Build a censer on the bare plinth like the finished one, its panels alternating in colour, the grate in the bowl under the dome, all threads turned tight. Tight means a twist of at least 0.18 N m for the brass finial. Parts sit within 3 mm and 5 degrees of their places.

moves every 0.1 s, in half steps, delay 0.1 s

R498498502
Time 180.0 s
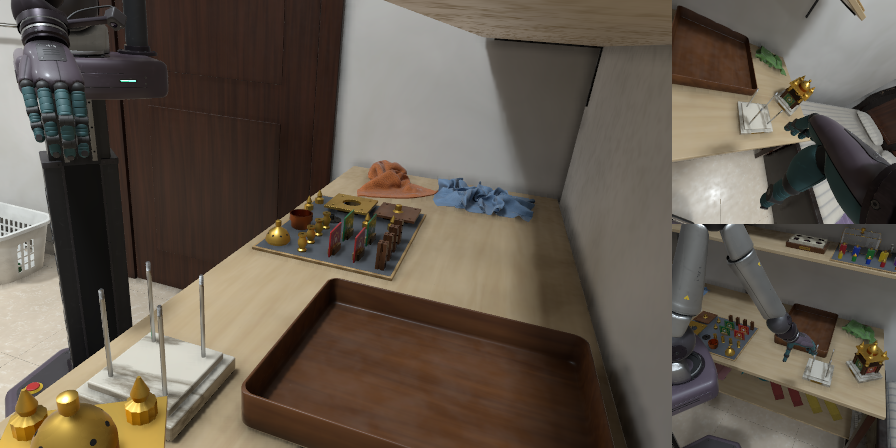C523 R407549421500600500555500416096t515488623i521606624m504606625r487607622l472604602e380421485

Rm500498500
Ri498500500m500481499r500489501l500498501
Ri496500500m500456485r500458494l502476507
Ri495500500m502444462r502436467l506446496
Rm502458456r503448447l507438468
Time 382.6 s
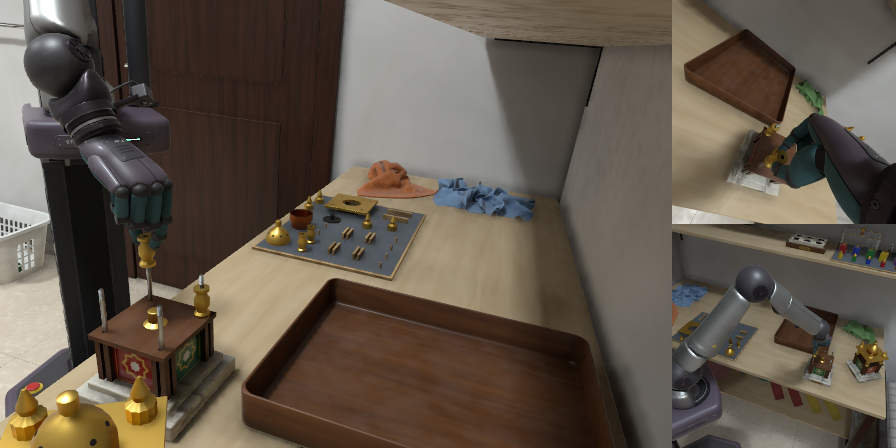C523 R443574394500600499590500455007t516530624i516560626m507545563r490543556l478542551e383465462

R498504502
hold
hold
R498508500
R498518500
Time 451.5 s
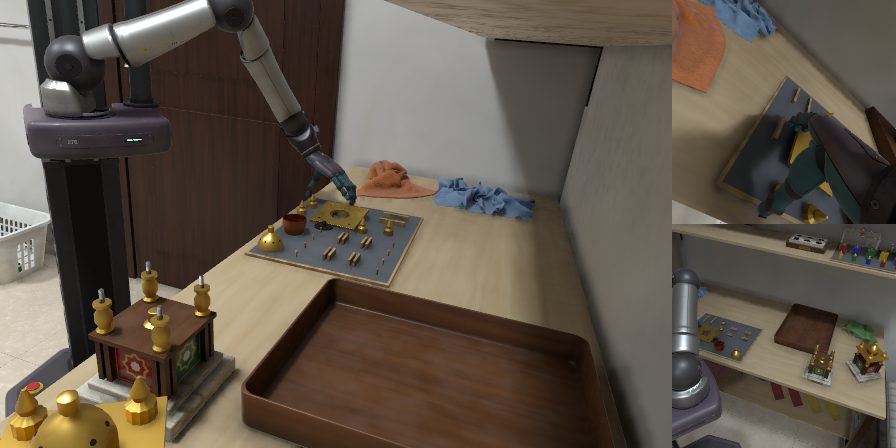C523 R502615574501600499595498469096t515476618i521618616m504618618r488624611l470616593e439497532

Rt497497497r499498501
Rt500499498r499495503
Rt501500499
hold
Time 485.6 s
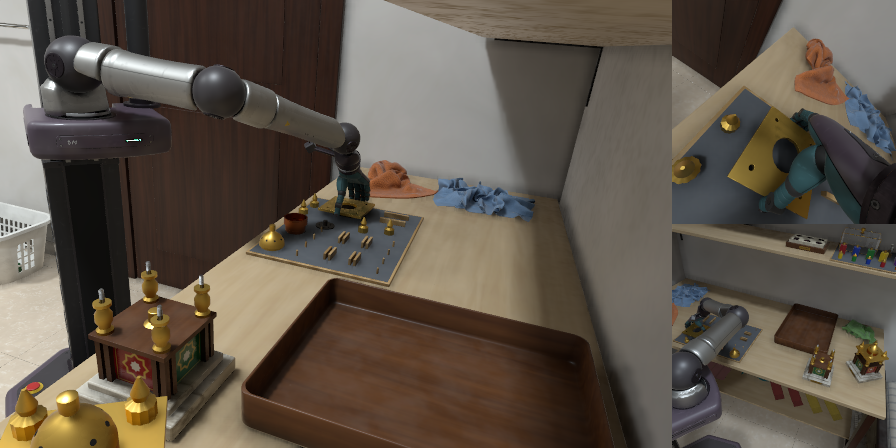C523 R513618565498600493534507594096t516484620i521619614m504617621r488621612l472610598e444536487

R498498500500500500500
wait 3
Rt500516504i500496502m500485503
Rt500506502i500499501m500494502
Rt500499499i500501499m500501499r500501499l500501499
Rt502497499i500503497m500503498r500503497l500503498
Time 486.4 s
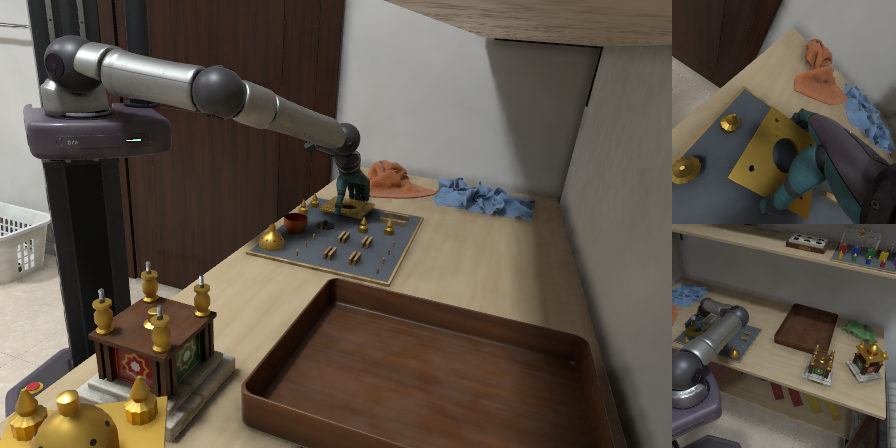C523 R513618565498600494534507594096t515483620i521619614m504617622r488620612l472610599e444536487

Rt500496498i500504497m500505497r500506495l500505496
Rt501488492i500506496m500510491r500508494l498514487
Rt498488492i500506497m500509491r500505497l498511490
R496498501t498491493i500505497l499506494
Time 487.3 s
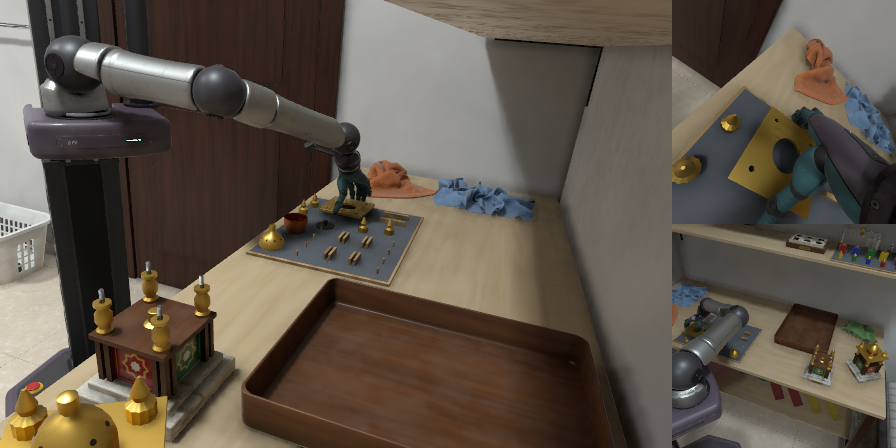C523 R513618565497600493534507594096t515467609i521627609m504628611r487628607l470623587e444536487

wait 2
R495506495
R495512491502502498500
R494514489506502497500
R495510491508502497500
hold
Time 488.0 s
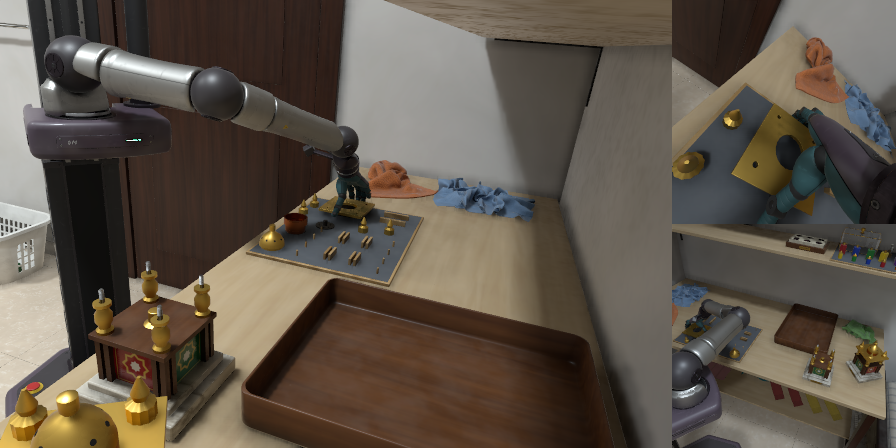C523 R512620563498600495535505594096t515467609i521627609m504628611r487628607l470623587e443537485

R497500496
hold
hold
Rt500506506i499500500m500488509r500488509l502489511
Rt500511509
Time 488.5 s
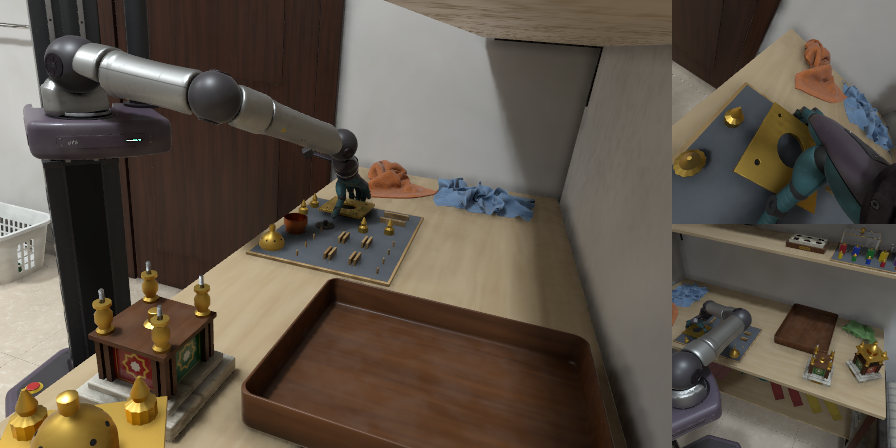C523 R512620563499600497535504594096t515467609i522628609m504628611r487627608l470622587e442538484

Rt500511508m500488509r500498501l501489510
Rm500503497r500504496l500489508
R495502497500500500500t500502501m500499499r500501499l500495504
Rt500497497i500497502m500495501r500499500l500505496
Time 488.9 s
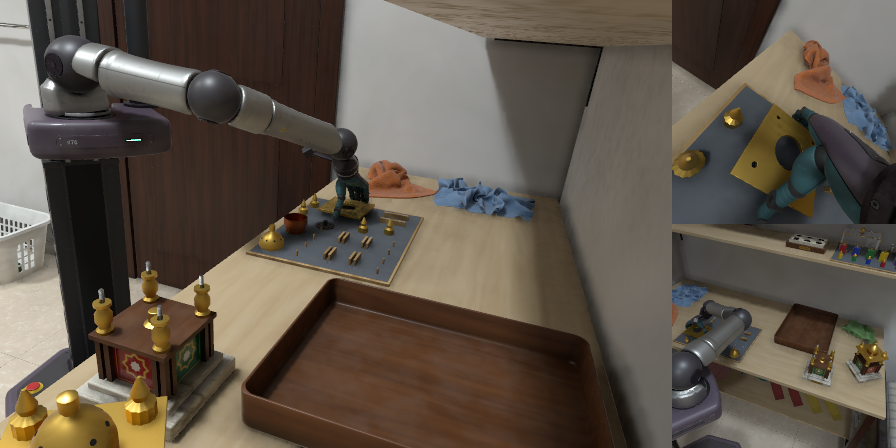C523 R513620563499600497535503594096t515478618i521628609m504622616r487624610l472608600e442538484

R496502501t500497497i500496502m500493503r500499501
Rt500501500i500494504m500492504r500499501l500504497
Rt500504502i500495504m500492504r500500501
Rt500505503i500496503r500499501l500499501
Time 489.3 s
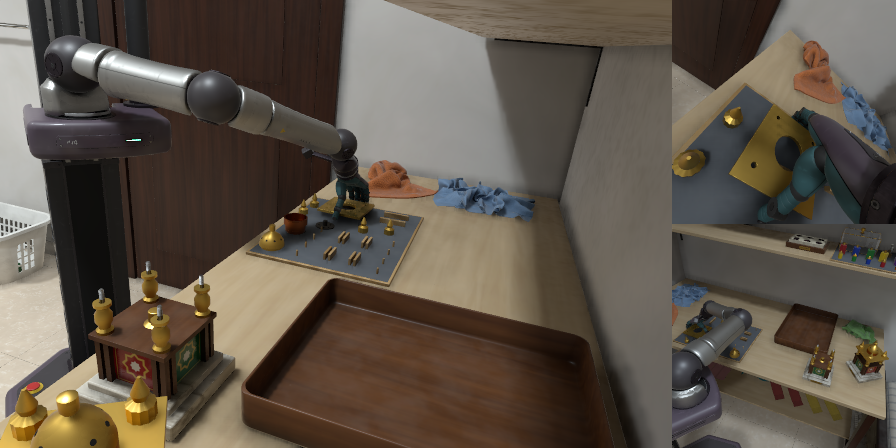C523 R513620563499600498535502594096t515477616i520623612m504619618r487623611l472613596e442539483

Rt500506503i500496503m500492504r500498501l500498501
Rt500506502i500496502m500491503r500497501
R498498500500500500500t500507502i500496502m500491503l500499501
Rt500508503i500495503m500490504l500499501
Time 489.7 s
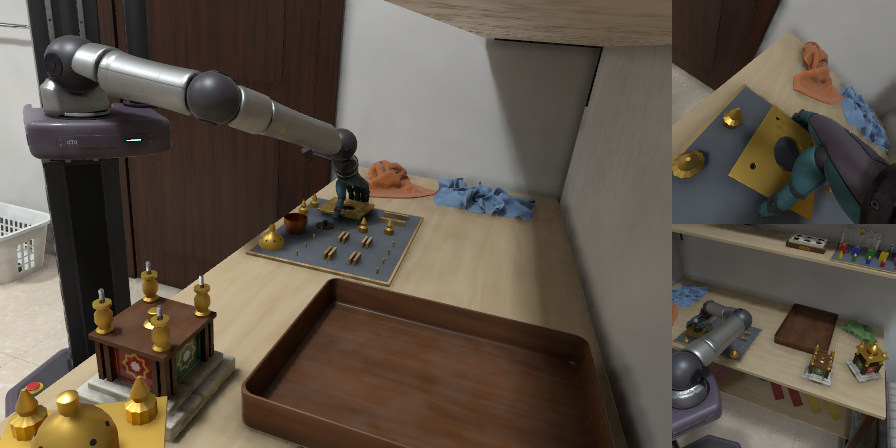C523 R513620563500600498535502594096t515481618i520620614m504618619r487620613l472611597e442539483

Rt500508503i500494503m500489504
Rt500509504
Rt500511504i500492504m500489504l500499501
Rt500513504m500488503
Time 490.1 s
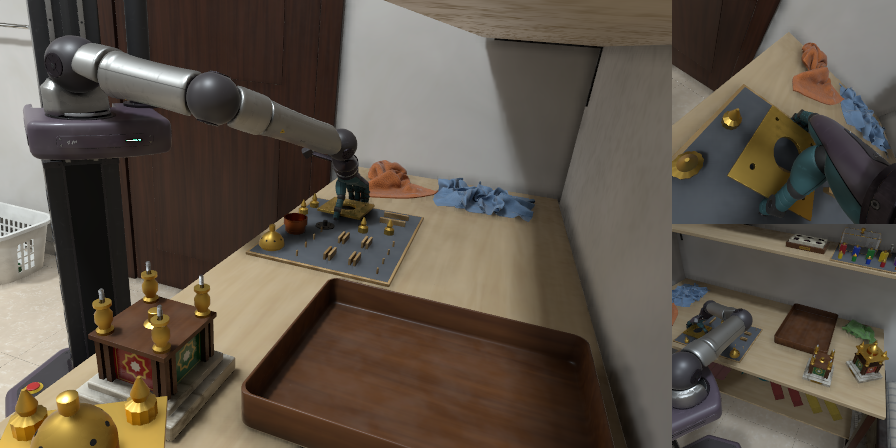C523 R513619563500600499535501594096t515482619i521619615m504617620r487620613l472610598e442539483

Rt501514504i500491504l500498501
Rt501516504i500490504m500487503
Rt500516505i500489505r500499501
Rt500517505m499486504l499500500
R496496499t500519505i499488505r500499501
R496494499t500521505r500498501
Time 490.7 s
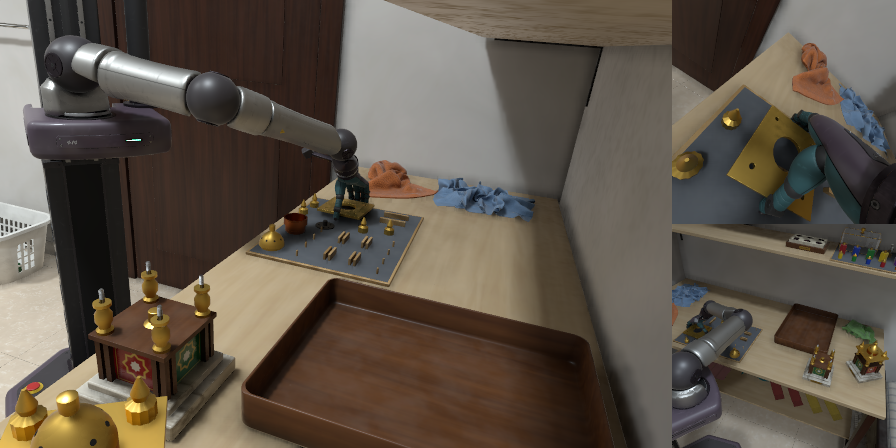C523 R513619563500600499535501594096t515483619i521619615m504616621r488619614l472608600e442539483

R498490498t501522505i500487505m500485503l500499501
R498488500
hold
hold
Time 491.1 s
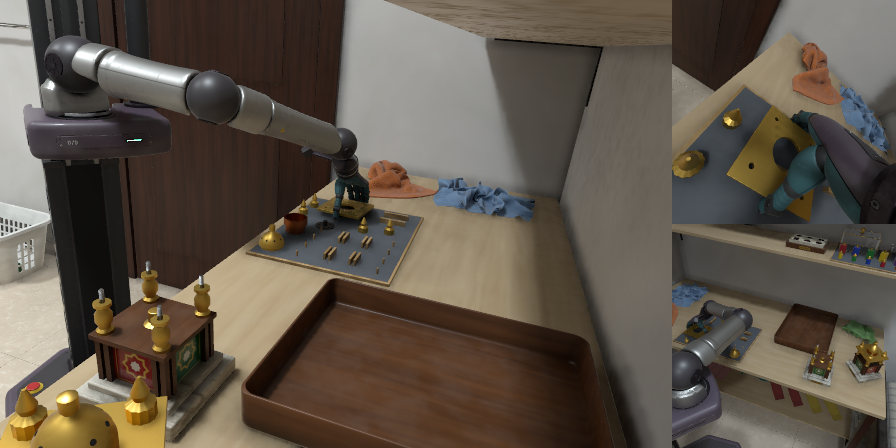C523 R513619563499600499535501594096t516483620i521618616m504615622r487618614l472607600e442538483

Rt498522505m500487503r500499501
hold
hold
R498480498t498523505m500488502r500498501
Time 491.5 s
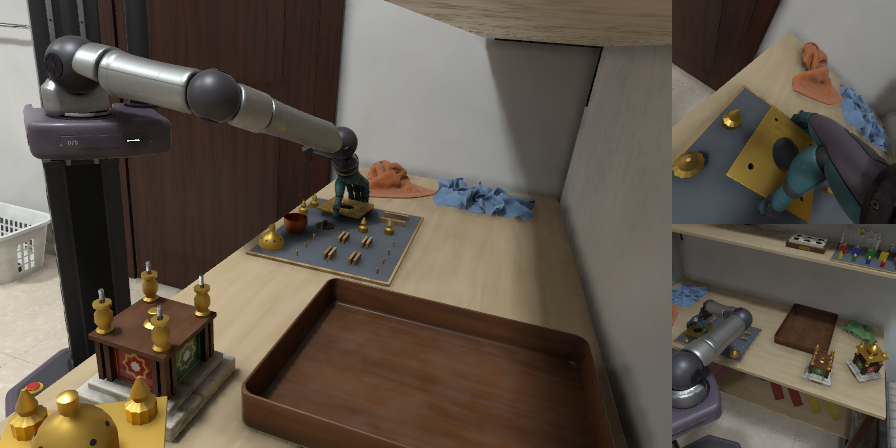C523 R513618563499600498535502594096t516482619i521618616m504614622r488617615l472607600e442538483

R495466495
R488454475500506500500
R481448454500512500500m501488502r500497501
R471450425500518500500
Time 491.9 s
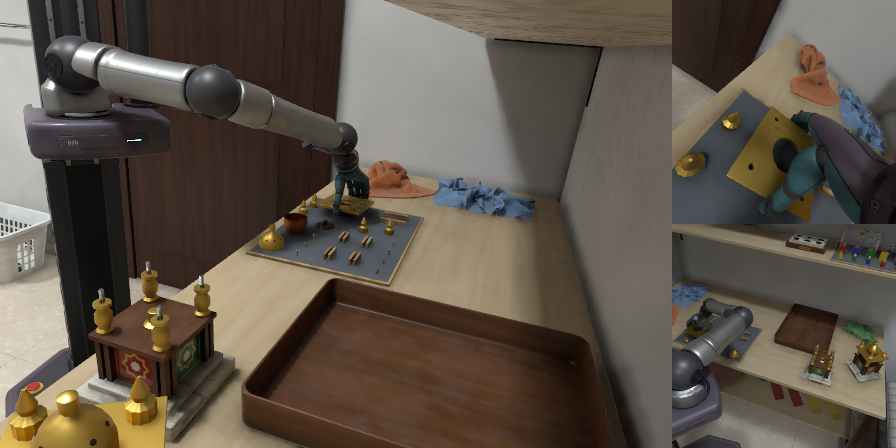C523 R512614561499600498537502593096t516482619i521617616m504614622r488617615l472607601e441533479

R464450404500522498500e451444412
R457452385500526500500e440440406
R452452376500530500500e427436403
R449452370500532500500e420432408
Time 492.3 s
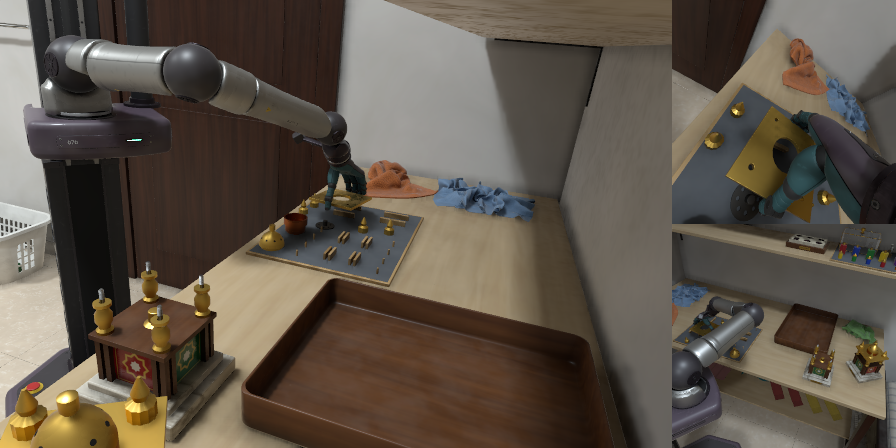C523 R507608548500600498546502589096t515482619i521617616m505614622r488616615l472607601e435526468

R449454368500532500500e413432416
R448454366500532500500i499490504m500489502
R448456366500532500500
R448456366500532500500
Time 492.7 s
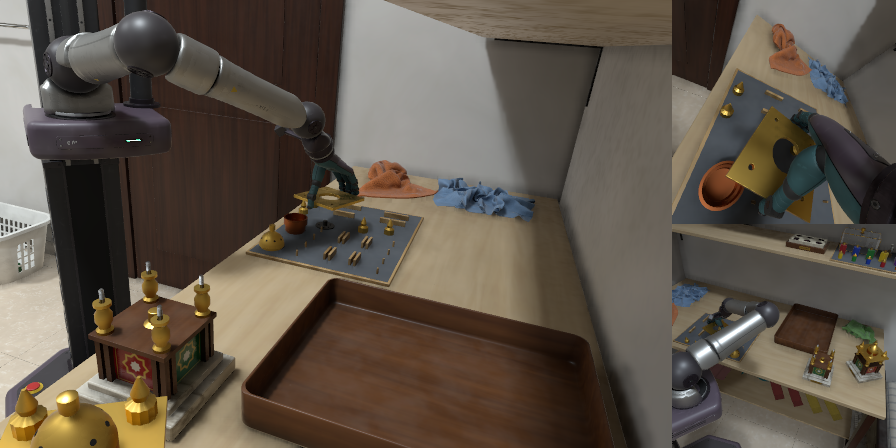C523 R499600523500600499564501577096t515482619i521617616m504614622r488616615l472607601e417511450

R448456366500532500500
R448458366500532500500m500490502r500497502
R448460366500532500500e396466454
R448460366500532502500
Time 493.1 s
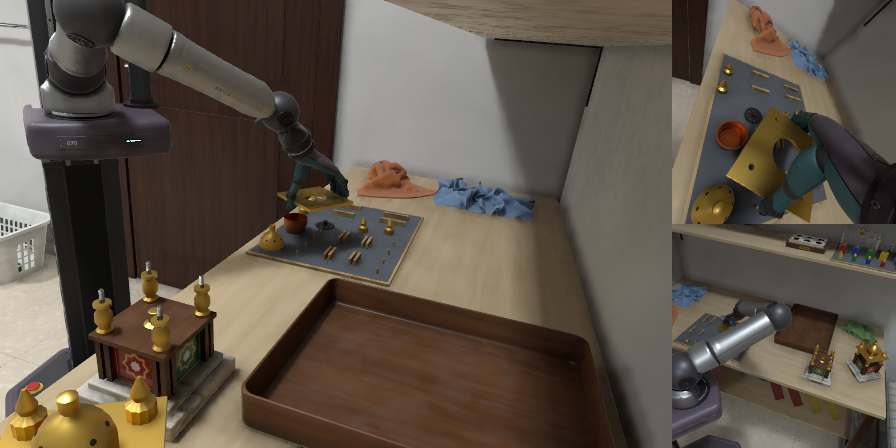C523 R491593501500600499577501564096t515482619i520617616m504614622r487616616l472607601e399502442

R448462366500532502500r501495502
R450462364500532500500
R448464364500532500500
R450464364500532500500
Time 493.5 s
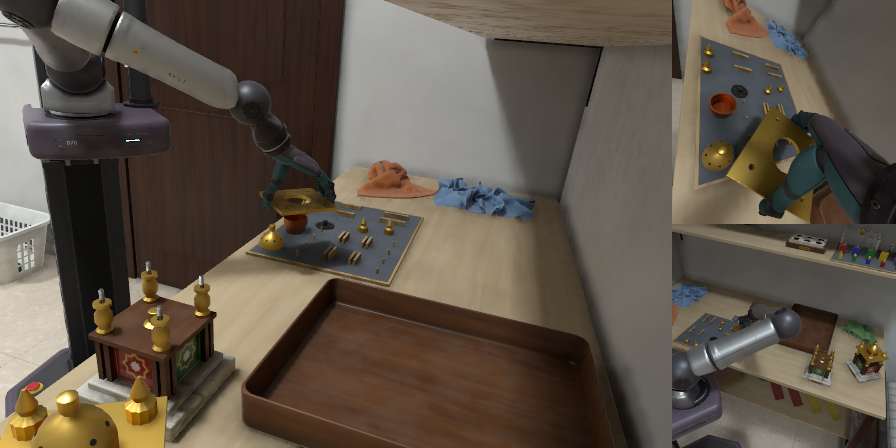C523 R483588479499600500587501549096t515482619i520617616m504614622r488616616l472607601e382498437

R448466364500532500500t499524505i500490504r500494502e407492485
R448468364500532500500
R448468362500532500500
R448470364500532500500
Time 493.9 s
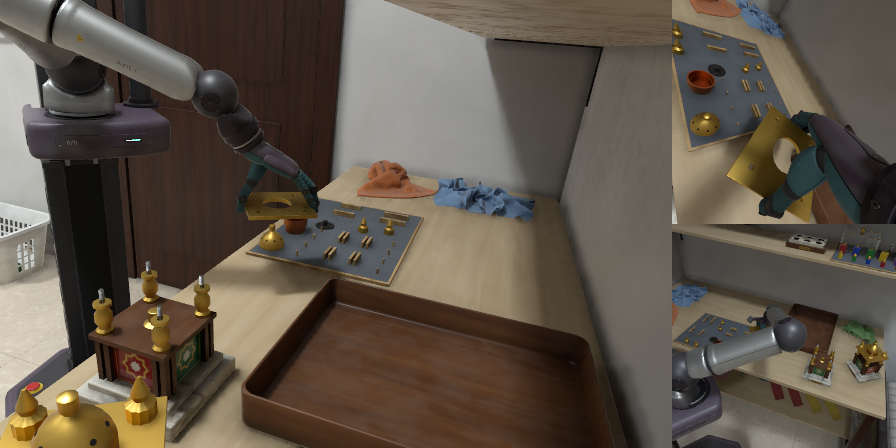C523 R475583456499600500595501532096t516482619i520617616m504614622r487616616l472607601e367497434

R448470364500532500500
R448472364500532500500
R448474362500532500500e443508500
R448476362500532500500e451510499
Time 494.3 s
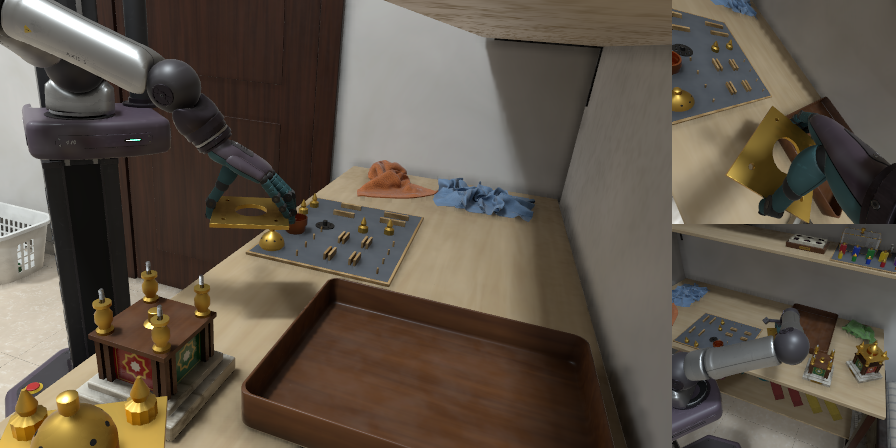C523 R467580436499600501599501516096t516482619i520617616m504614622r487616616l472607601e359497434

R448476362498532500500e458510500
R448476362498534500500e467510499
R448478364498534500500t497524505m501491501e473514498
R451480370500532500500e483514496
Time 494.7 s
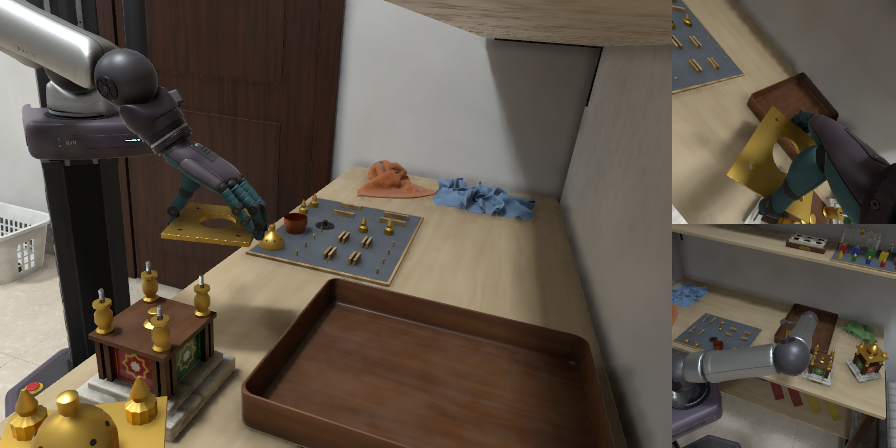C523 R459576413499600501600501498096t516482619i520617616m504614622r487616616l472607601e351498434

R454482375500530500500
R460484391500526500500
R465490408498522500500
R472502433498516500500
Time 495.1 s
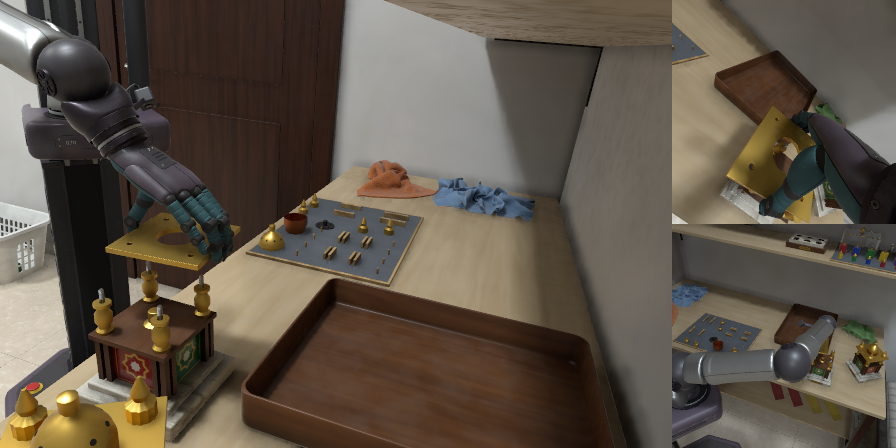C523 R452574392499600501598501480096t515482619i520617616m504614621r487616616l472607601e348501434

R481516454498512500500
R490526475
R494528489i501491504r501493503
R498518498
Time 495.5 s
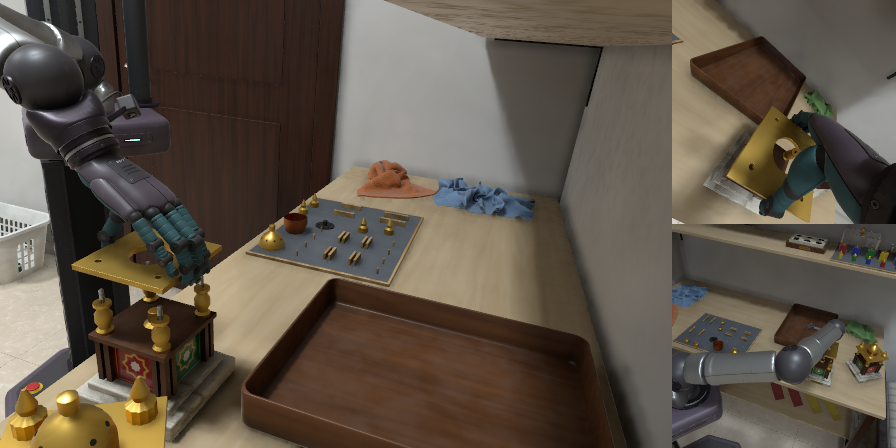C523 R448577382499600501596501473096t515482619i520617616m504614621r487616616l472607601e349503433

hold
hold
Ri500491504m500491502r500492503
hold
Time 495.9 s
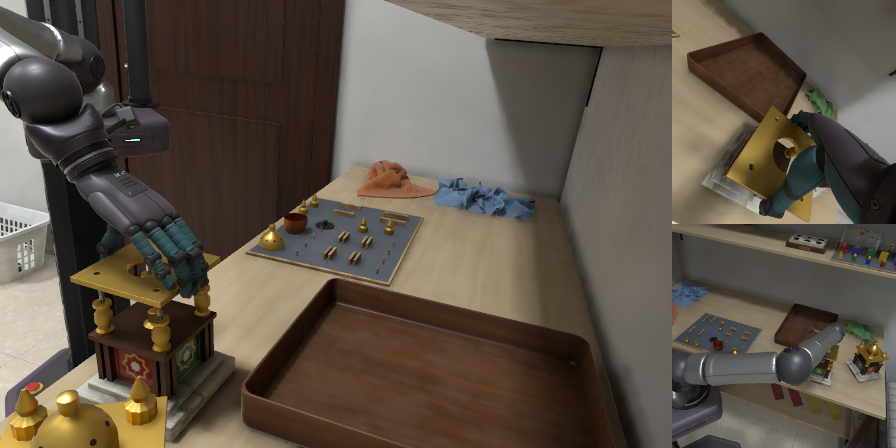C523 R448580382499600501596501472096t515482619i521618616m505615622r488616616l472607601e349504432

hold
R500494502500500498500
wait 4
Rt499525506r500491504
hold
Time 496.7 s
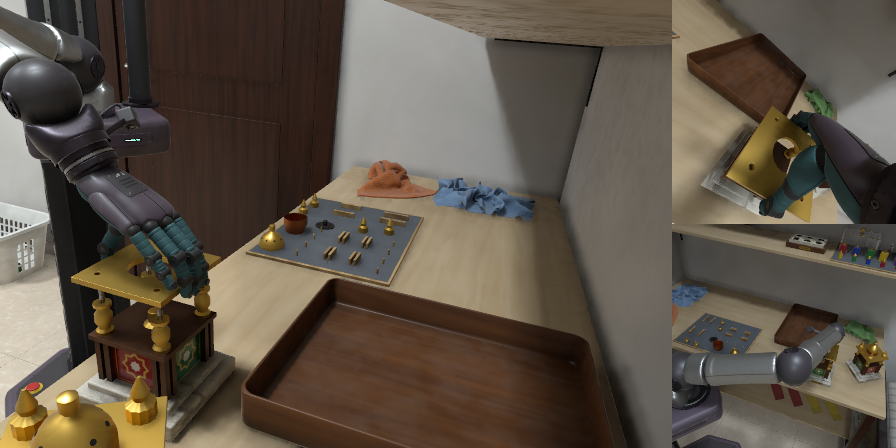C523 R448580382500600501596501472096t515482619i521618616m504615622r488616616l472607601e349504432

hold
R501494504m500492501r500490504
hold
hold
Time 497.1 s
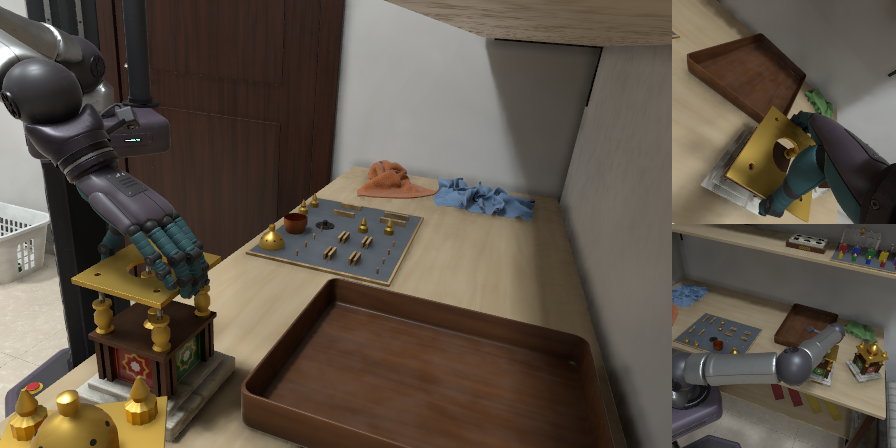C523 R448580382500600501596501472096t516482619i521618616m504615622r487616617l472607601e349504432

hold
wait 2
Ri500492503r501489504
hold
hold
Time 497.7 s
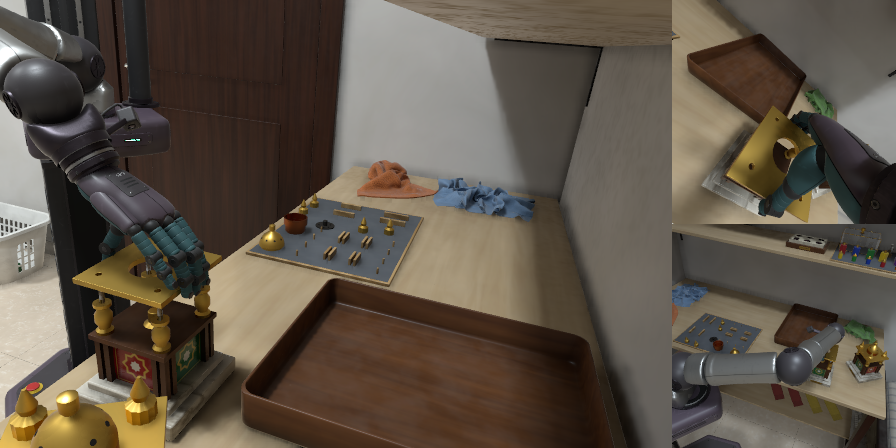C523 R448580382500600501596501472096t516482619i520618616m504614622r487615617l472607601e349504432

R500500500498500500500
R500504500494500503500
R500508500492500503500
R500506502492500503500
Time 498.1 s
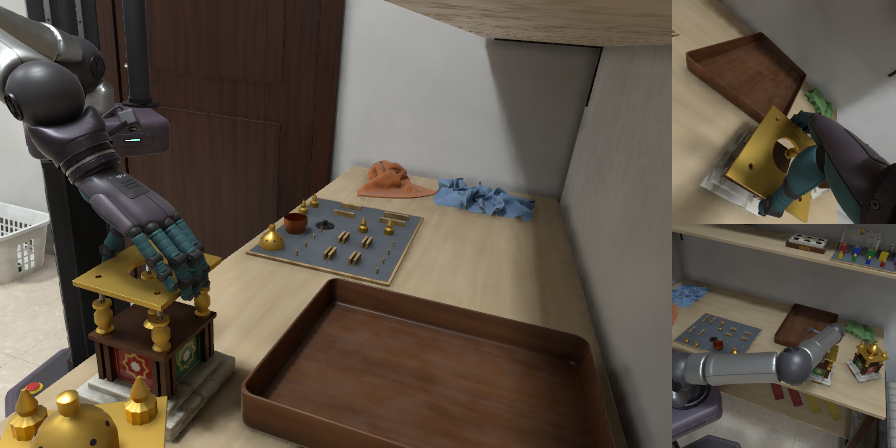C523 R448581382499600499596501472096t516482619i520618616m504614622r487615617l472607601e350504432

R498504502
Rt497526505
hold
hold
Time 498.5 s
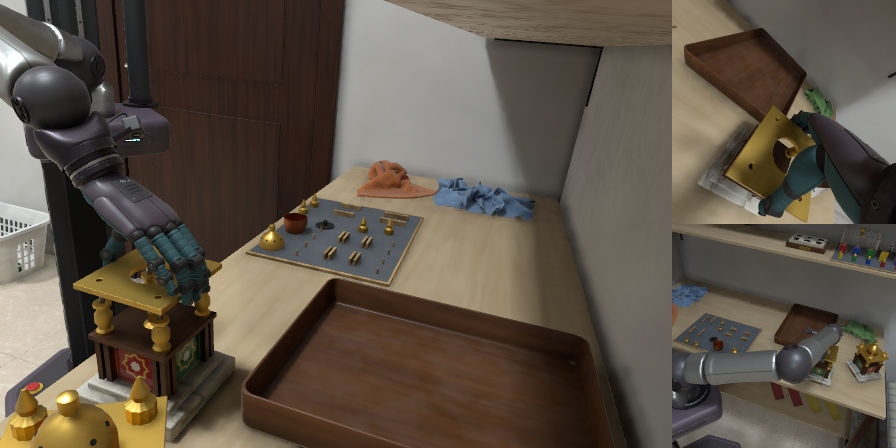C523 R448582382498600497596501472096t516482619i520618616m504615621r487615617l472607601e350503433

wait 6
Rt496526505m501492501
hold
hold
hold
R500498502496498499500
R500502502
R498506502
R498508502
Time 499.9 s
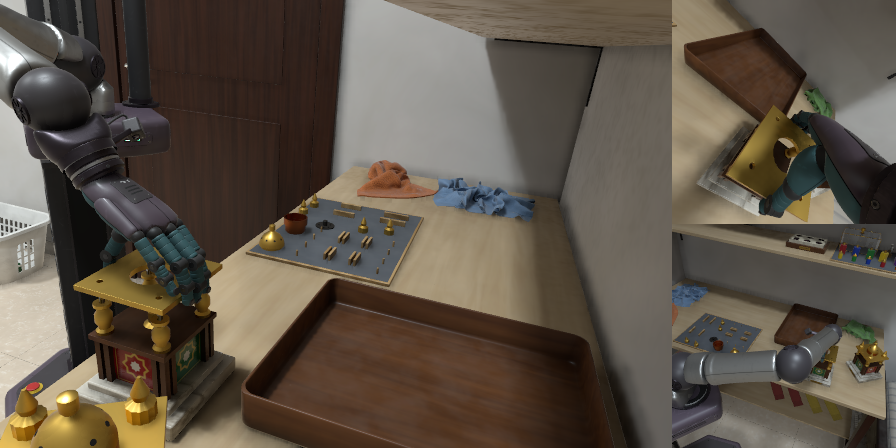C523 R448582382498600496596501473096t516483620i520618616m505615621r488616617l472607601e350503432

R498510502
R500510502
R500510502
R500508502
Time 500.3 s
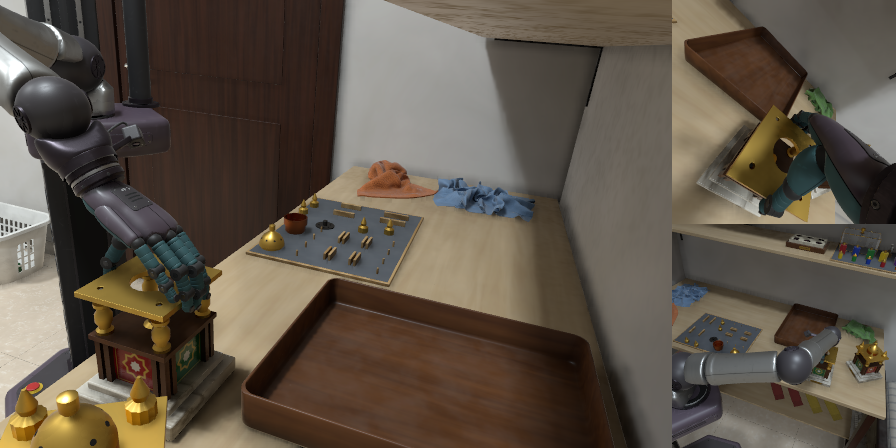C523 R448585382498600495596500473096t516483620i520618616m505615621r488616617l472607601e350505432

R498508502
R498508502
R498510502
R500508502
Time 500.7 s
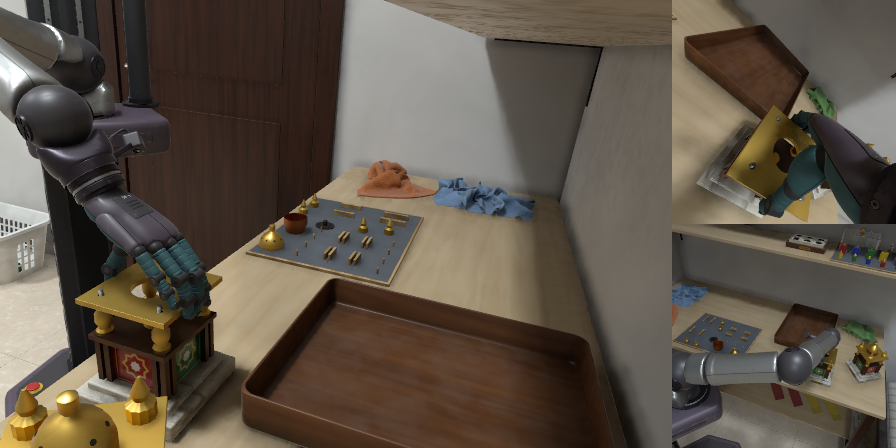C523 R448587382498600495596500473096t516483620i520618616m505615621r488616617l472607601e350506432

hold
hold
R498494502
hold
hold
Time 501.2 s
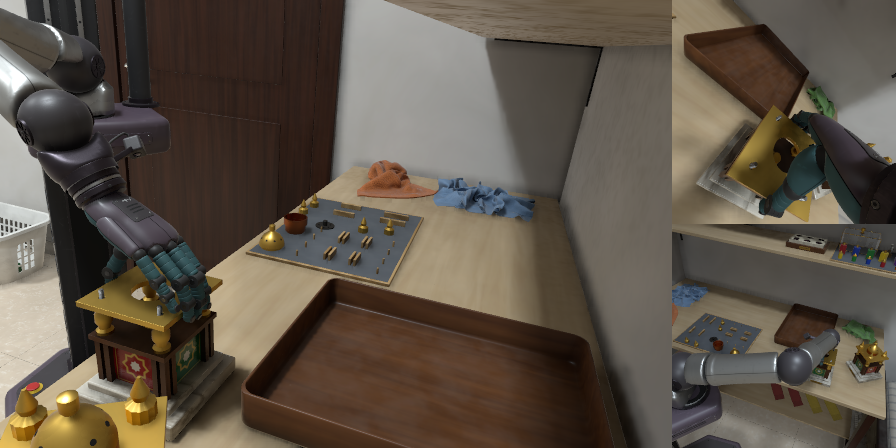C523 R448588382498600495596500473096t516483620i520618616m505615621r488616617l472607601e350506432

Rt495526505i501491504m500492502r501488504
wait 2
R498500500t499515504i501495502m500495501r501493503
Rt500503501i500499500m500499500r500499501
Rt500498499i500502499m500502499r500502499l500502499
Rt500497498i500504497m500504497r500503497l500504497
Rt500493496i500508493m500506494r500510492l500510491
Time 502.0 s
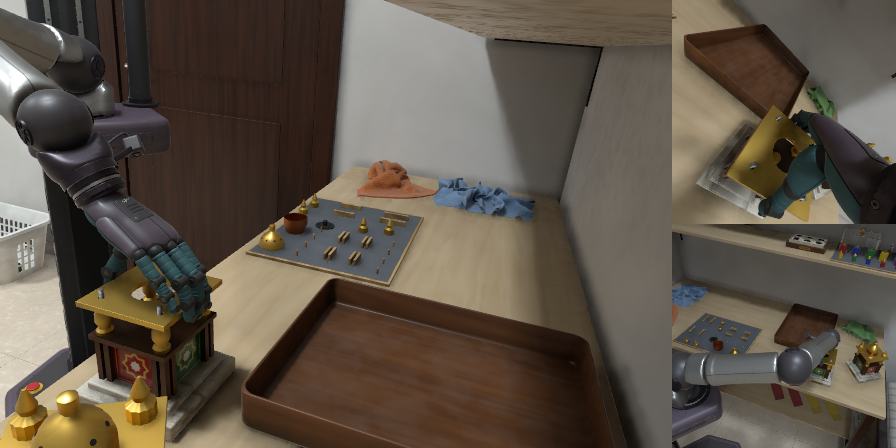C523 R448588382499600495596500473096t516481619i521619615m505616621r488617617l472607600e350506432

R500498502t501486488i500510492m500511490r500509492l499513488
Rt498489492i500507495
Rt499495495i500501500r500503496
Rt499498498i500498502m500501499r500502498l499504496
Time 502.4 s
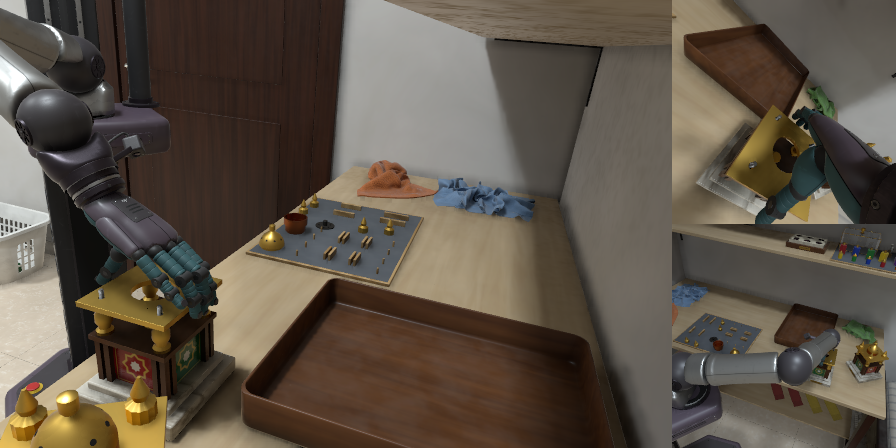C523 R448588381498600495596500473096t516468611i521629607m504626612r488626609l471619590e350506432

hold
hold
hold
R498482502
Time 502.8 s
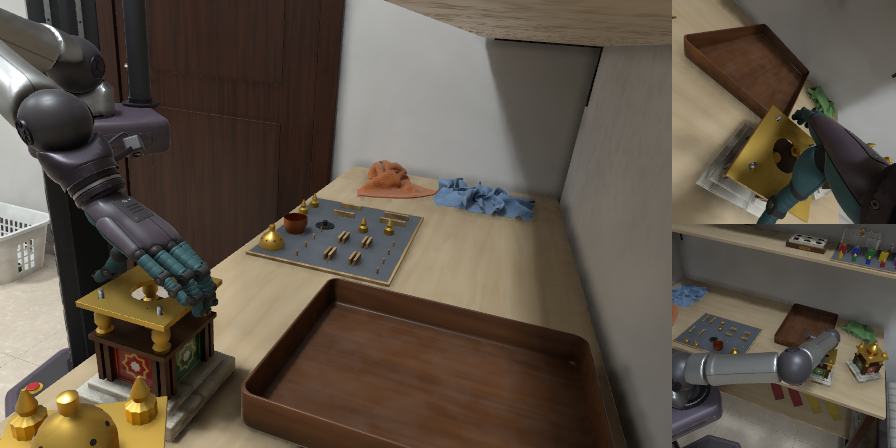C523 R448588381498600495596500473096t515467609i521627609m504627611r488628607l470623586e351506432

R498464502
R498440502
R498426502
R500428502
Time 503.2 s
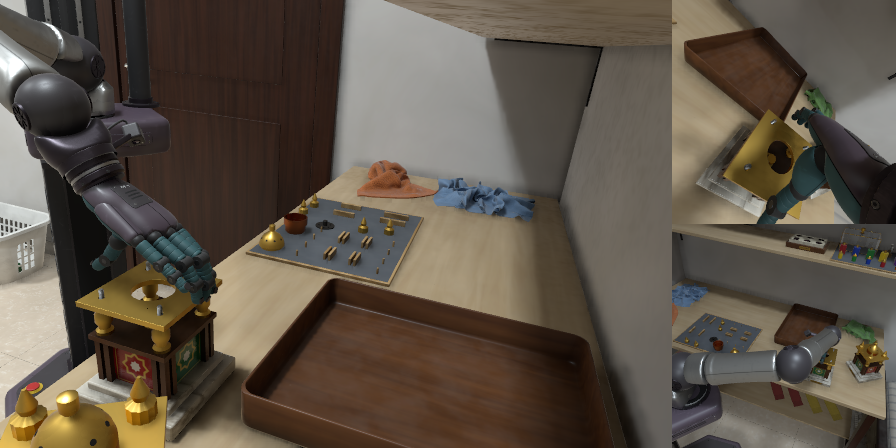C523 R448582382498600495596500473096t515467609i521627609m504627611r488628607l470623586e350504432

R500442502
R500464502
hold
hold
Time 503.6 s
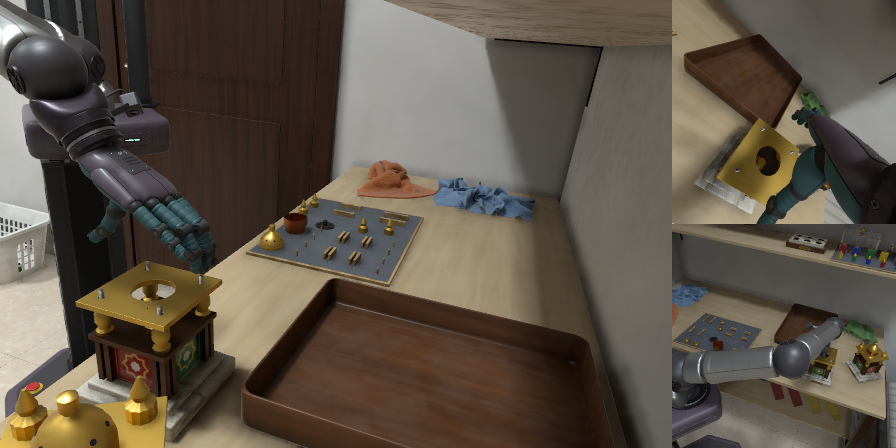C523 R449573382498600495596500473096t515467609i521627609m504627611r488628607l470623586e350498434

hold
R498498502
hold
Rt500500501i500499501m500499501
Rt500504504i498494505m499480506r500491505l500498502
Rt502511509i496487511m500444499r499455508l501482514
Rt498518512i495482512m501428478r501421486l505441516
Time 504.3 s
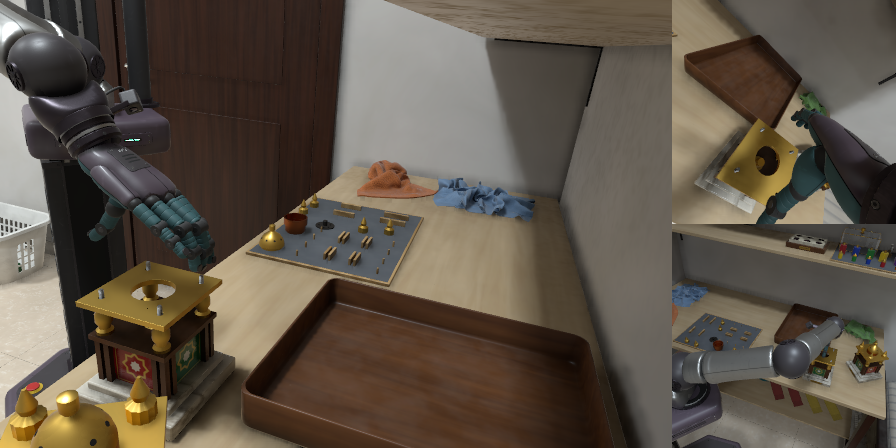C523 R448573382498600495596500473096t516470613i519622614m504604616r487614613l470619590e350498435

Rt500517510i496483509m502439459r502426463l508421489
Rt502511506r500457455l507438459
Rt501505502r500487472l503473459
Rm500498494r501498487l501496481
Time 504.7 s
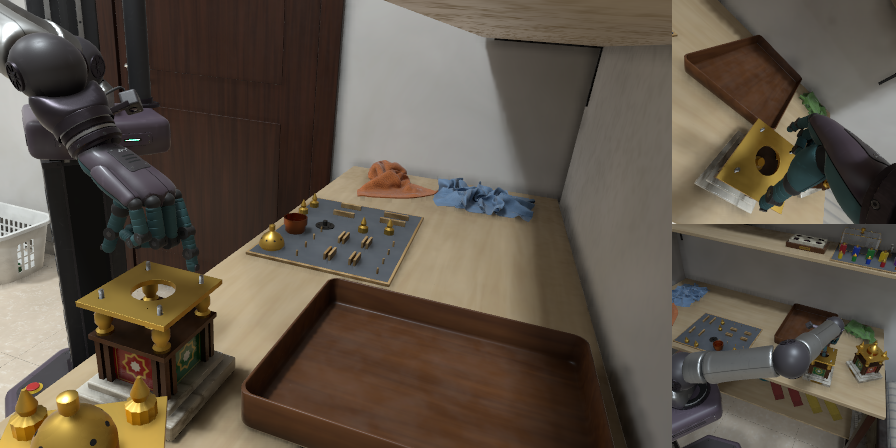C523 R448573382498600495596500473073t517487623i515606623m506544576r489540572l478539566e350498435

hold
Rl501500498
Rr501500498
hold
Rl500500498
Rl500500499
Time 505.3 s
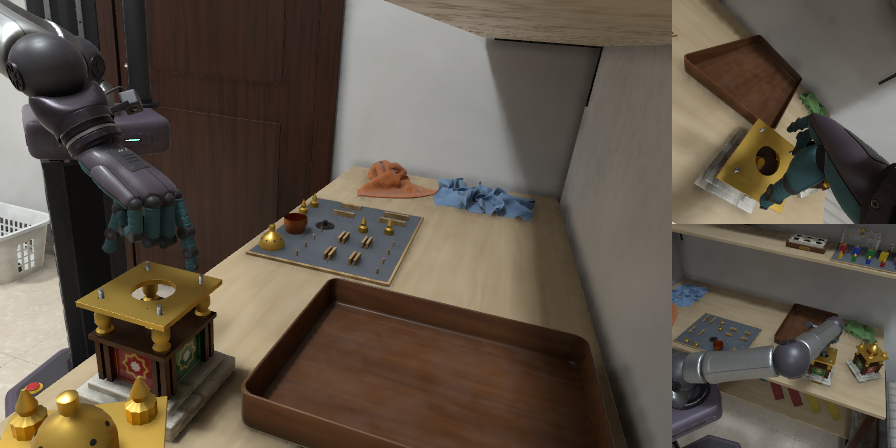C523 R448573382498600495596500473072t516488623i515606623m506544574r490540566l479539560e350498434

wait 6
R501482506
R507468517t499504501i500497501
R521472546500496500500e505478509
R537488575500492500500t500504501i500493502e514474510
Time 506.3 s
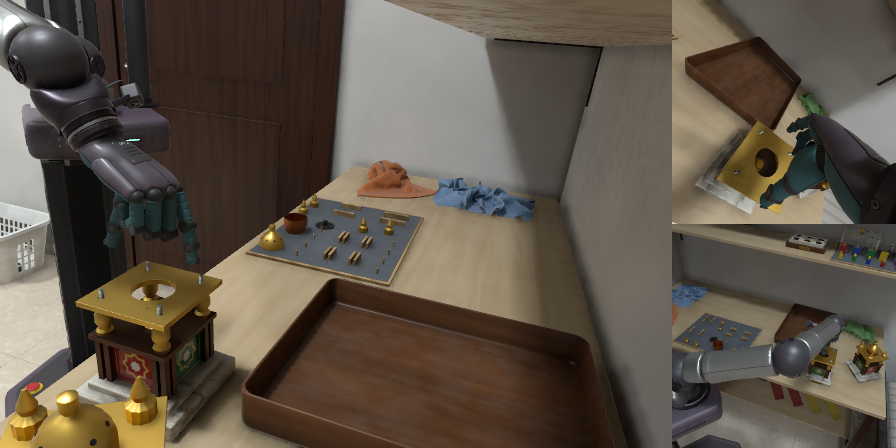C523 R449570384498600495596500473068t515491624i515603624m506544574r490540566l479539560e350496436

R551506604500490500500t500504501i500493502e522472511
R558516621500488500500t500509502i500489502m500500498r500500499l500500499
R559520631502488500500t500506500i500495500m501500500r499500500l501500500
R558522635502488500500t500509500
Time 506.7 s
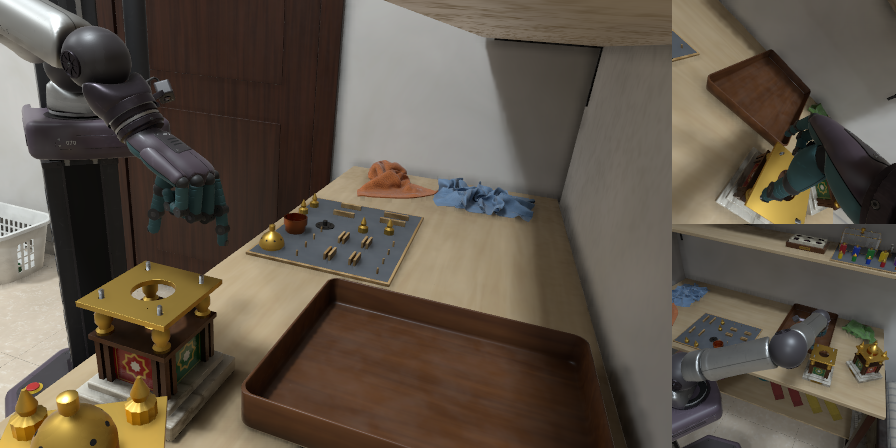C523 R457571399499600495598500479057t515496625i515594626m506544573r490540566l479539559e352492437

R556522635502488500500t500501499i500499499m500500501r500500501
R552522636502488500500t500506500i500496500
R550522636502486500500t500503500i500495500e562462523
R548520637502486500500t500509500i500495500e567462529
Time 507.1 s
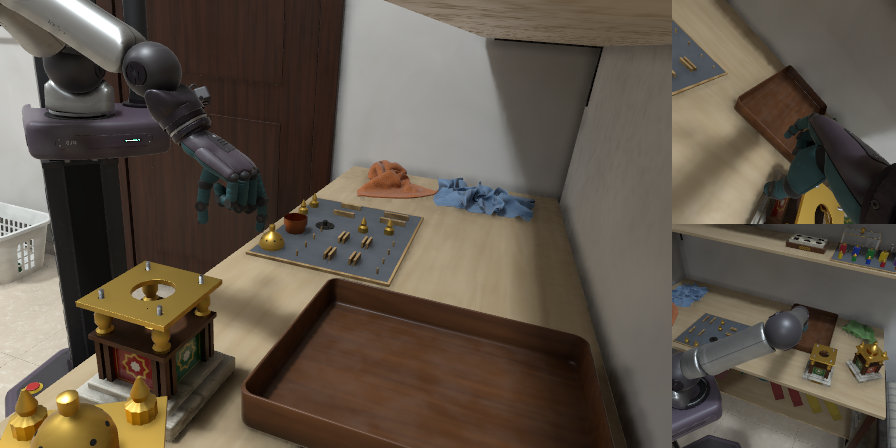C523 R467575421499600496599501485050t515503625i515591625m506544574r490540566l479539560e361484441

R546520637500486500500t500503500i500495500e574462534
R544520639500488500500t500508500i500490500
R542522639502488500500t500503500i500495500r500500499l500500499
R540522640502488500500t501511499i501488499m500500497r500500497l500500498
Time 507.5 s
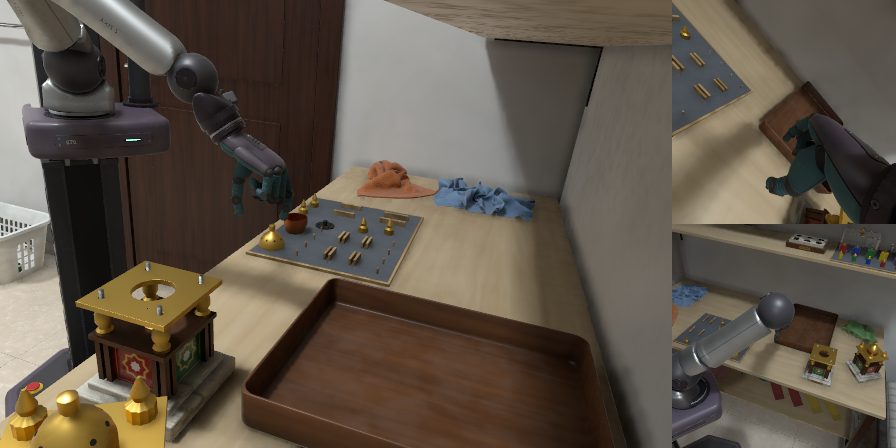C523 R475579444499600496600501493038t515510625i515582625m506544574r490540566l479539560e372478447

R536522640502488500500t500506500i500495500m501500500r499500500l499500500
R535520643502486500500t500508500i500495500m500500501r500500501l500500501
R533520643502486500500t499502500i499498500l500500501
R530520641502488500500t500503500
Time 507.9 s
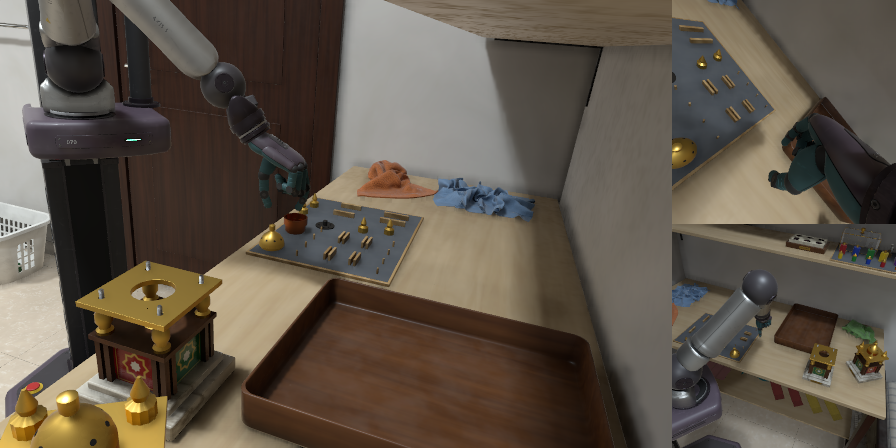C523 R481583467499600497600501500027t515518625i515575625m506544574r490540566l478539560e388470459

R526522642500488500500t500505499i500494499m500500499r500500499
R525520642500488500500t500500499i500500501m500500499r499500500
R523518644500486498500t500507499i501493499m500500499r500500499l500500499
R521518645502488498500t500499500i500501500m500500501r500500501l501500500
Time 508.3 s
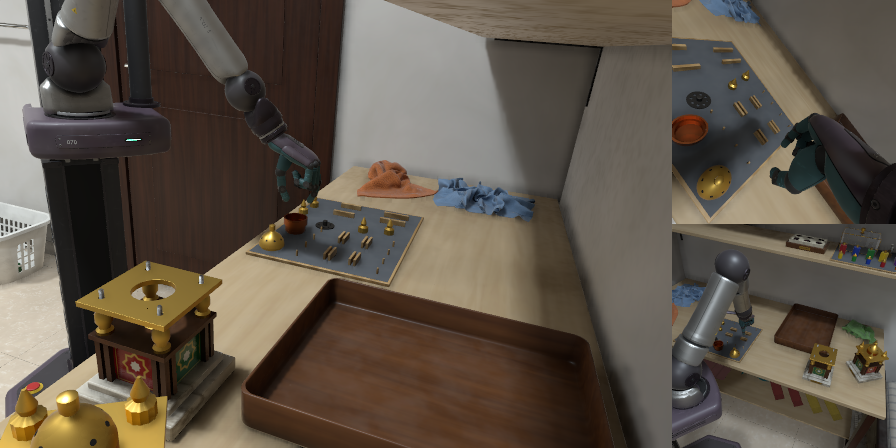C523 R486587490499600498600501507022t515521624i515573625m506543573r490540566l479539560e405464480

R519518645502488498500i500501500
R517520645500488500500
R515520645500486500500
R513520646500486500500
